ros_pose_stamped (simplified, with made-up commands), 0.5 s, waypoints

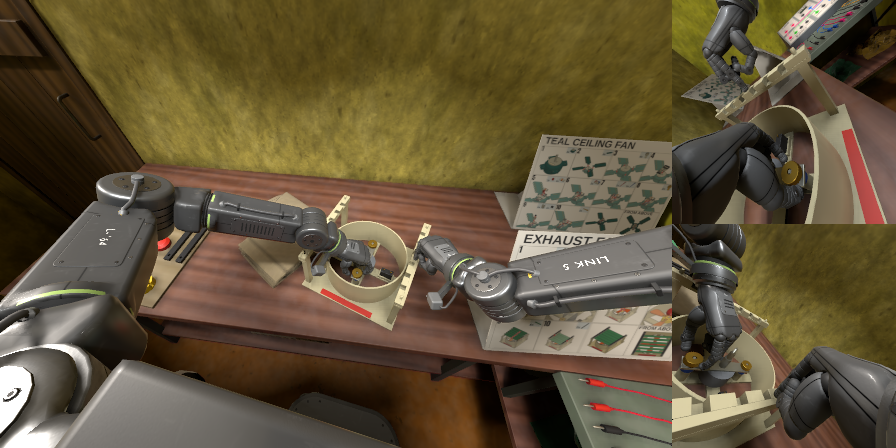R 467 -92 947, 30 18 -94, 82 45 35, 0, tips 18 37 68, 14 43 105, 5 37 63, -9 34 55, -19 32 50. L 447 44 864, 2 -5 -100, -30 95 -5, 20, tips 13 -16 104, 12 -62 105, 6 -37 61, -8 -34 54, -18 -33 48. Base. Head 14 49. Camera 127 20 1416, 64 16 -75, 24 -97 0
right_pose: {position: {x: 0.4672, y: -0.0921, z: 0.9468}, orientation: {x: 0.499, y: 0.848, z: 0.156, w: 0.088}}
right_gripper: {position: 0.0000}
right_thumb: {thumb_x: 0.0181, thumb_y: 0.0372, thumb_z: 0.0677}
right_index: {index_x: 0.0140, index_y: 0.0426, index_z: 0.1052}
right_middle: {middle_x: 0.0053, middle_y: 0.0366, middle_z: 0.0628}
right_ring: {ring_x: -0.0086, ring_y: 0.0337, ring_z: 0.0553}
right_little: {little_x: -0.0188, little_y: 0.0324, little_z: 0.0500}
left_pose: {position: {x: 0.4466, y: 0.0435, z: 0.8643}, orientation: {x: -0.154, y: 0.988, z: -0.024, w: 0.005}}
left_gripper: {position: 0.0204}
left_thumb: {thumb_x: 0.0126, thumb_y: -0.0163, thumb_z: 0.1045}
left_index: {index_x: 0.0122, index_y: -0.0619, index_z: 0.1052}
left_middle: {middle_x: 0.0056, middle_y: -0.0367, middle_z: 0.0615}
left_ring: {ring_x: -0.0082, ring_y: -0.0339, ring_z: 0.0540}
left_little: {little_x: -0.0179, little_y: -0.0333, little_z: 0.0484}
base: {forward: 0.0000, left: 0.0000, turn_left: 0.000}
head: {pan: 0.247, tilt: 0.850}

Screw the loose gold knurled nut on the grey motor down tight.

right_pose: {position: {x: 0.4677, y: -0.0932, z: 0.9382}, orientation: {x: 0.500, y: 0.849, z: 0.148, w: 0.084}}
right_thumb: {thumb_x: 0.0182, thumb_y: 0.0375, thumb_z: 0.0685}
right_index: {index_x: 0.0141, index_y: 0.0430, index_z: 0.1050}
right_middle: {middle_x: 0.0054, middle_y: 0.0367, middle_z: 0.0632}
right_ring: {ring_x: -0.0085, ring_y: 0.0336, ring_z: 0.0560}
right_little: {little_x: -0.0191, little_y: 0.0325, little_z: 0.0506}
left_pose: {position: {x: 0.4477, y: 0.0436, z: 0.8612}, orientation: {x: -0.554, y: 0.832, z: -0.019, w: 0.013}}
left_gripper: {position: 0.0167}
left_thumb: {thumb_x: 0.0126, thumb_y: -0.0203, thumb_z: 0.1045}
left_index: {index_x: 0.0122, index_y: -0.0592, index_z: 0.1052}
left_middle: {middle_x: 0.0056, middle_y: -0.0368, middle_z: 0.0624}
left_ring: {ring_x: -0.0082, ring_y: -0.0336, ring_z: 0.0553}
left_little: {little_x: -0.0179, little_y: -0.0333, little_z: 0.0494}
base: {forward: 0.0000, left: 0.0003, turn_left: 0.000}
